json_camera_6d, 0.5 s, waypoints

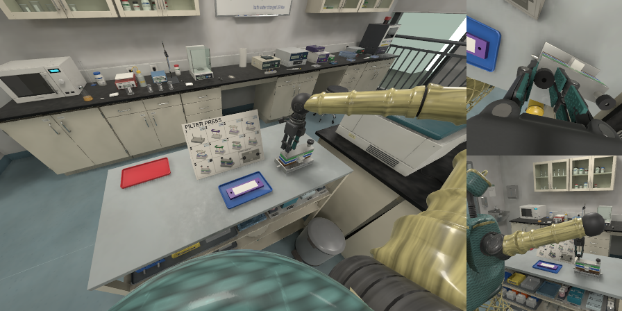R 288 -49 808, 0 72 69, 84 -38 39, 33. Base. Head -14 44. Camera 686, 0 -72 -69
{"arm": {"position": [0.288, -0.049, 0.808], "rotation": [-0.540, -0.580, 0.609, 0.842, -0.376, 0.388], "gripper": 0.033}, "base": [0.000, 0.000, 0.000], "head": [-0.241, 0.768]}

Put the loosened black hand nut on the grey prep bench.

{"arm": {"position": [0.282, -0.046, 0.778], "rotation": [-0.229, -0.670, 0.706, 0.973, -0.164, 0.160], "gripper": 0.024}, "base": [0.000, 0.000, 0.000], "head": [-0.241, 0.768]}
